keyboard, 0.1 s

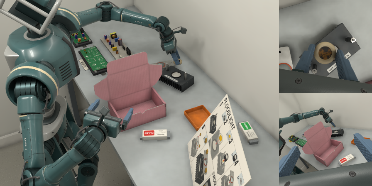R -144 874 1051, 31 12 94, 94 12 -32, 110. L 114 1145 1727, 34 94 -7, -10 -3 -99, 43. Base. Camera 1267, -4 61 79, 100 7 0

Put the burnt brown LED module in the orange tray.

L> d4 r7 w10 q9 x4
